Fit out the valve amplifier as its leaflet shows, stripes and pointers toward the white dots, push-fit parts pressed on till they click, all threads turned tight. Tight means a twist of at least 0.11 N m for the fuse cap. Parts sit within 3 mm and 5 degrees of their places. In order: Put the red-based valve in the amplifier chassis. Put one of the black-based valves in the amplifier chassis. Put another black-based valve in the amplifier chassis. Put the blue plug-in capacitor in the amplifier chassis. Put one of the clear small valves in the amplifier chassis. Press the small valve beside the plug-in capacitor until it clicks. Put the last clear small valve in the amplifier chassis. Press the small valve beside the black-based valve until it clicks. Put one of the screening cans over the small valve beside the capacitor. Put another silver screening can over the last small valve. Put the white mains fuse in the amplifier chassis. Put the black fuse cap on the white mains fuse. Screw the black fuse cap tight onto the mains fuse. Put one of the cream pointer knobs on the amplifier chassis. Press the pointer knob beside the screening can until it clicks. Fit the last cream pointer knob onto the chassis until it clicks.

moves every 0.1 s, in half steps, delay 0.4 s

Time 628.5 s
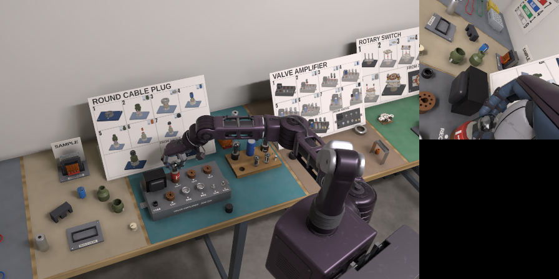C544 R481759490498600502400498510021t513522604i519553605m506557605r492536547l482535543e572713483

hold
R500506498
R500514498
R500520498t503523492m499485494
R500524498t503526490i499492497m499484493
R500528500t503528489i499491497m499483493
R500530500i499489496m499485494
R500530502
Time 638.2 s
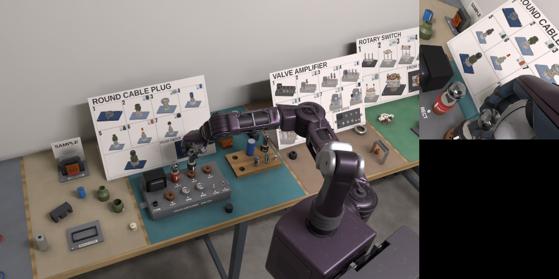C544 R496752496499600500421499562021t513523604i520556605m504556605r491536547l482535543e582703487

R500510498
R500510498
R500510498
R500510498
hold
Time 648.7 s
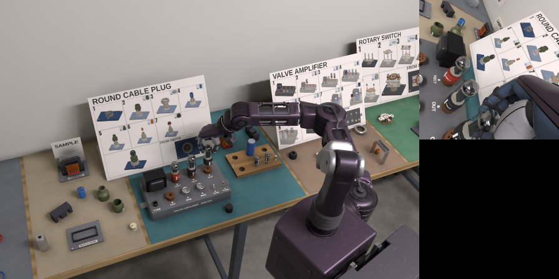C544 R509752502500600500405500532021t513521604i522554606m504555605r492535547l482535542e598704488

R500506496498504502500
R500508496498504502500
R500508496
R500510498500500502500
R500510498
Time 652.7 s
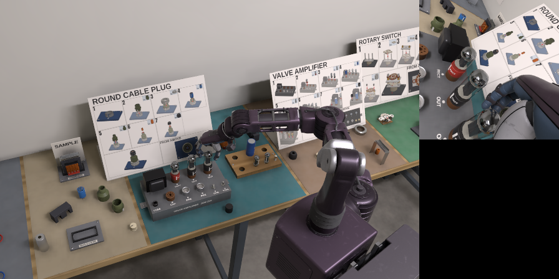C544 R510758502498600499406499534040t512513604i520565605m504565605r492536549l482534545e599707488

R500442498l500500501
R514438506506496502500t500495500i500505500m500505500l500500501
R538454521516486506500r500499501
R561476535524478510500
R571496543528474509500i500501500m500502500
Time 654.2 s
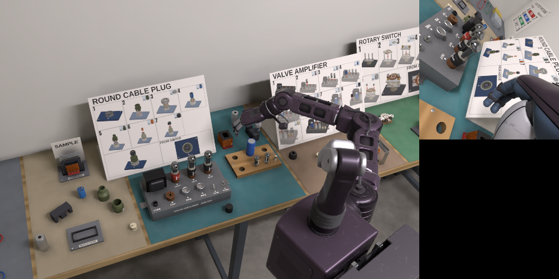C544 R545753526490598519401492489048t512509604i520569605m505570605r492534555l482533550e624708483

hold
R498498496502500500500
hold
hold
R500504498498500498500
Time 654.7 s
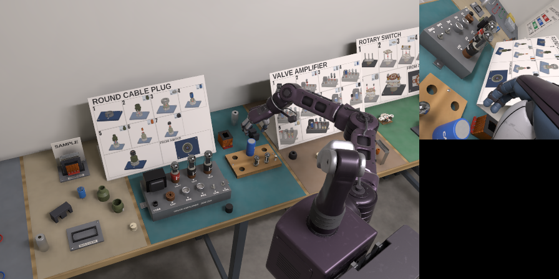C544 R551755531494599516402497480048t512509604i520569605m505570605r492534555l482533550e622708484

R498508500494500498500
R496516502488500496500
R496524502484500494500
R494538502482500492500
R494550502482500492500
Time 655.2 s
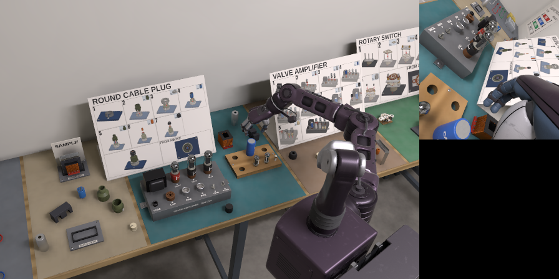C544 R551755531494599515402497480048t512509604i520569605m505570605r492534555l482533550e622708484

R496554502488500494500
R500548498t501506500i500495500m500495500
R502534496
R500522496i500495500m500495500
R498510498t500504500i500495500m500495500
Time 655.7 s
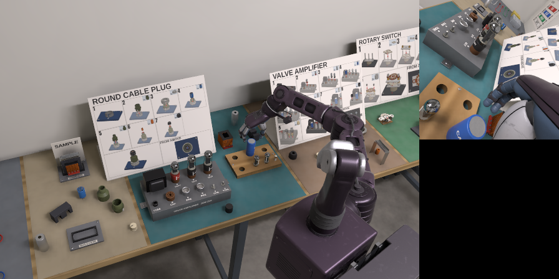C544 R550765532499600501402500480048t512509604i520569605m505570605r492534555l482533550e613712486

Rt500504500i500495500m500495500
R500498498i500495500m500495500
Rt500504500i500495500m500495500
Rt500504500i500495500m500495500
Rt500499500i500497500m500499500
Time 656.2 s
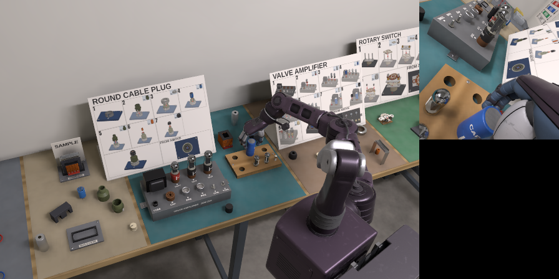C544 R550772532500600500402500480035t513515604i520563605m505563605r492534555l482533550e610717486

Rt500510498i499495499m500495498l500500499
Rt502522494i499491497m500491496r500500498l500500498
Rt503530489i498487495m500487494l501500498
Rt503528490i498486496r500500497l501500498
Rt503529489i498485495m499486494l501500498
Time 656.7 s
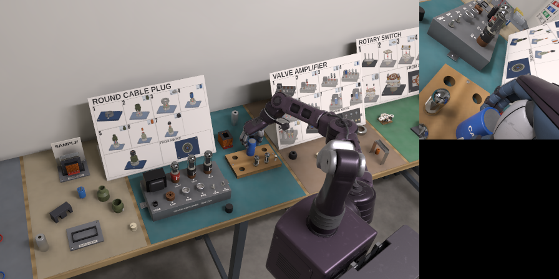C544 R550772532500600500402500480028t513517605i520558606m505558606r492534555l482533550e610717486

R500492496t503528490r500500498
R500482496i498484495r500500498l500500498
R500464498
R498444498m500486495r500500498l500500498
R498424496e510458502
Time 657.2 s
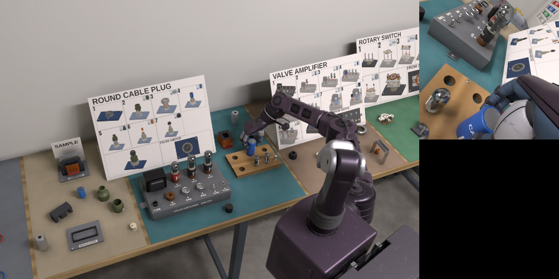C544 R551772532500600500402500480024t513520604i520557605m505557605r492534552l483533547e610717486

R496406492500502500500
R485410472500508500500r499501498l500501499
R469436441500520500500
R454466415500528500500
R448486403500532500500
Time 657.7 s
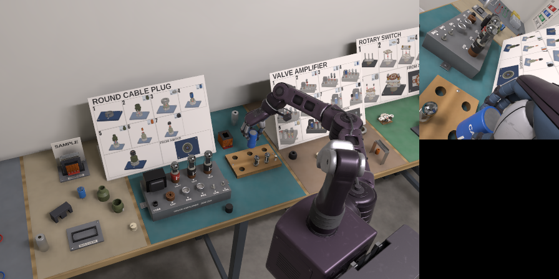C544 R550762532500600500402500480024t513520604i521557605m504557605r492533550l483533545e612711486

R444496401498532500500
R440498401498534502500
R436498403498534502500e484480504
R430498407498536500500
R420498416500536500500
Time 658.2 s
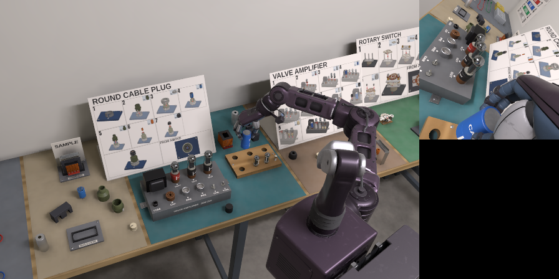C544 R541748514501600501400501502024t513520604i521557605m504557605r491534548l482534544e621704484

R415500426500536500500
R409498434498536502500
R405498442498536502500
R399498448500536500500e376490496
R397500454500534500500e370490485
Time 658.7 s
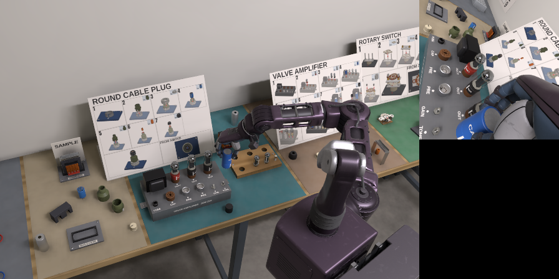C544 R523748491501600500405501532024t513520604i521557605m504557605r491534548l482534544e614699486

R395498456500534500500e373478472
R397498458500532502500e375466458
R411506466502528502500e389466452
R433522473502522500500e417492460
R462532485500514500500e449512475
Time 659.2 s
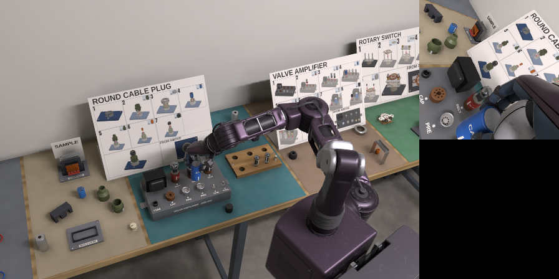C544 R497748478501600499420501560024t513520604i521557605m504557605r491534548l482534544e583697486

R484530492500506502500e478520490
R498522498
hold
hold
hold
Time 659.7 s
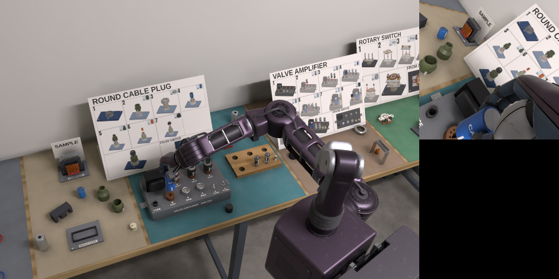C544 R479753471501600500433501575024t513520604i521557605m504557605r491534548l482534544e558694477

hold
R500500498
R498506498498500498500
R498510500496500496500
R498510498
R500508498
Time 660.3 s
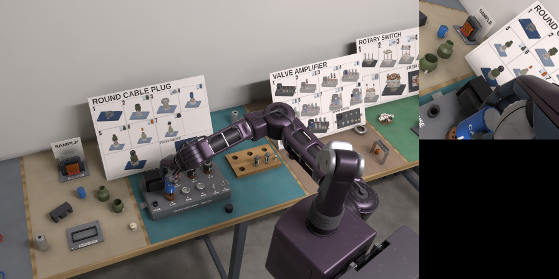C544 R479755471500600500433500575024t513520604i521557605m504557605r491534548l482534544e558696477

R500510498
R500510498
R500508496
R502508496
R502510496
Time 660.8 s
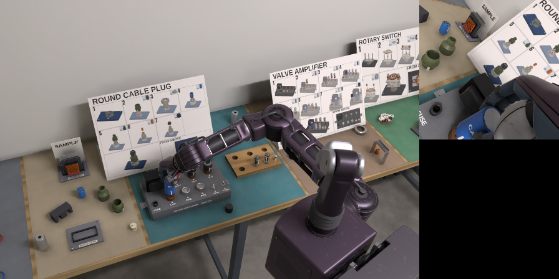C544 R479757472502600498433503575024t513520604i521557605m504557605r491534548l482534544e557697476

R500510498t502528490i497484495r500501499l500501499
hold
hold
hold
hold
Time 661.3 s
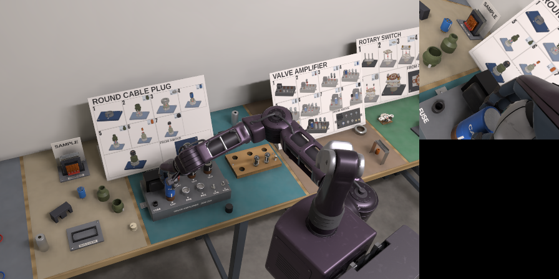C544 R479760472501600498433503575024t513520604i521557605m504557605r491534548l482534543e557699477

hold
R502498498
hold
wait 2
R502506498
R502514498
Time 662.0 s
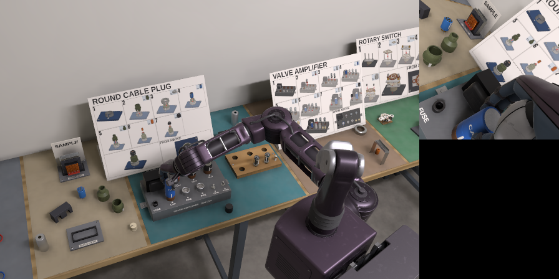C544 R479761472501600498433503575024t513520604i520557605m504557605r492535547l482535543e557700477

R500516496
R500522498
R500524498
R502528498
hold
R502524500
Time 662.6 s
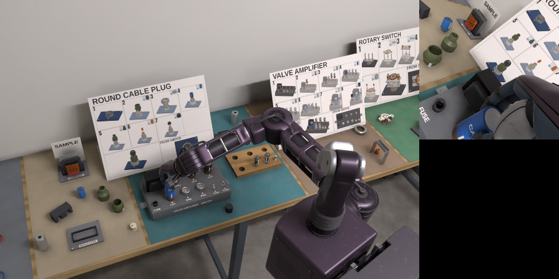C544 R479761472501600498433502575024t513520604i520557605m504557605r492535547l482535543e557700477

R502516500
R502506498
R502498498
R502494498
R502492498
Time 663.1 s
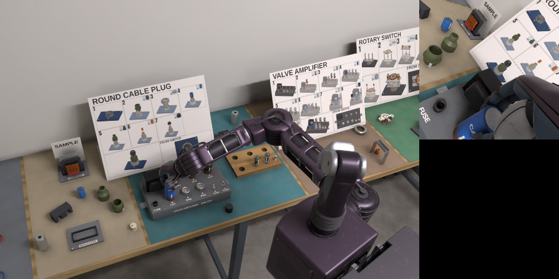C544 R479762472500600499433501575024t513520604i520557605m504556605r492535547l482535543e557701477

hold
R502494498
hold
hold
R502498498t501515496i499492498m500493497e498490498
Rt500499500i500499500m500499500e496496498
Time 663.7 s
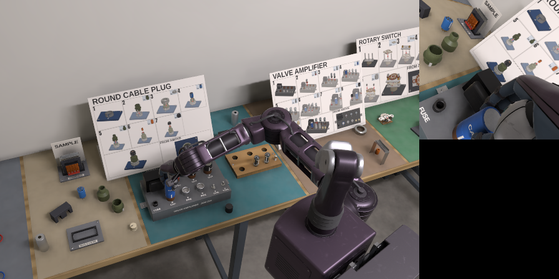C544 R479761472502600498433503575024t513520604i520557605m504557605r492535547l482535543e557700477

R502500498t500498500i500502500m500502500
Rt500496500i500504500m500504500
Rt500492500i500509500m500509500r500500501l500500501
Rt500493500i500509500m501508500r500499505l500499504
Rt500497500i500504500m501504500r500499504
hold
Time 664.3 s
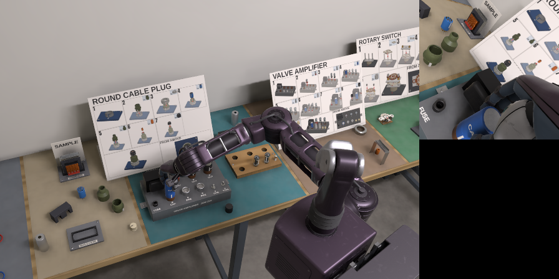C544 R479761472501600498433502575029t513518604i520559606m504559605r492535547l482535543e557700477

R500496498r500500502l501499503
R500488498
R500476498i500499500r500500502
R500462496r500500502l500500502
R500452496
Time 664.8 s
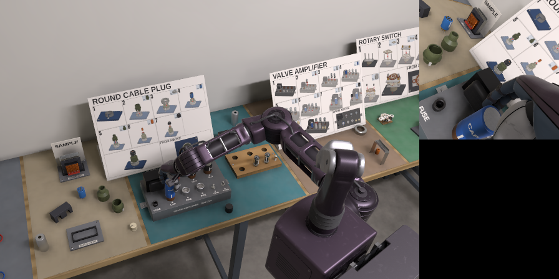C544 R479761472502600498433503575042t513512604i520567606m505566605r492534551l482533546e557700477

R500456496r500500502
R500468498e502478498
R500482498e500486498
Re500490498
hold
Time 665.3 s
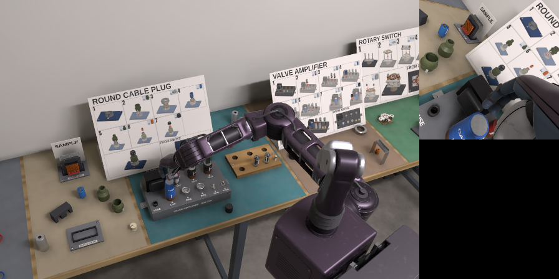C544 R479753472501600498433502575041t513512604i520566606m505566605r492534554l482533550e558696477

hold
hold
Ri500501500
Rt499495501i498507501m500491496
Rt499487501i496515501m499478483
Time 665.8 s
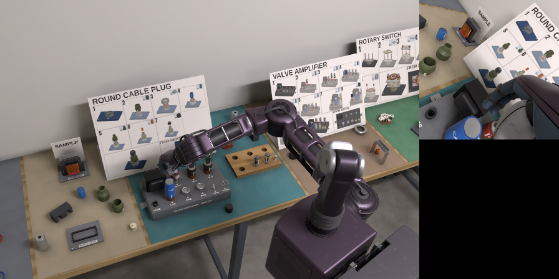C544 R479750472502600498433503575041t513512604i520566606m505566605r492534555l482533550e558693476

Rt500481499i495520498m500473467
Rt500483498i494515497m501482464
Rm501492475
Rt500495499m500499490
Ri500502499m500499496
hold
R504498500t500511501i500488501m500500499
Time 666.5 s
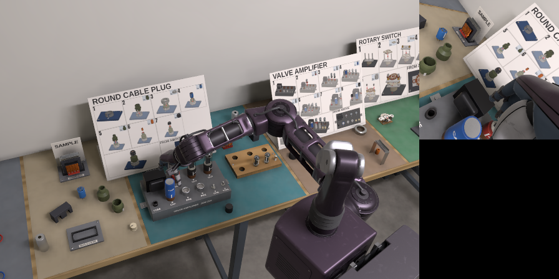C544 R479750472502600498433503575057t512492604i514586605m505537569r492534555l482533550e558693476

R514496504502502502500i500487501
R530494513506504506500t500514500i500489500e528476511
R548494521508506508500t500511500i500490500e544470517
R569492531510508510500t500513500i500489500e562478525
R585490540510508510500t500505500i500496500e585490532
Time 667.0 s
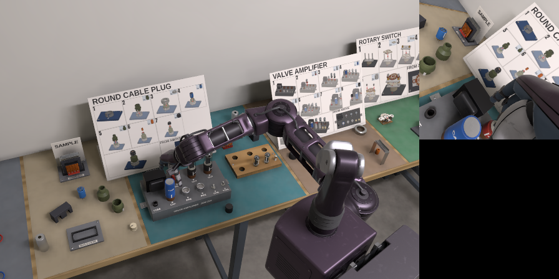C544 R480750472501600498434502575050t513495605i513581606m505536562r492534555l482533550e558693477

R593490546510510512500t501514499i501488499m500500498r500500498l500500499e599496532
R599494548510512510500t500503500i500496500m501500500r500499500l501500500e603500526
R601498548512512508500t500503500m500500501r500500501e604504520
R599500548510510506500i499502500m500500501r500500501l500500501e604508512
R597504548508512506500e604514506
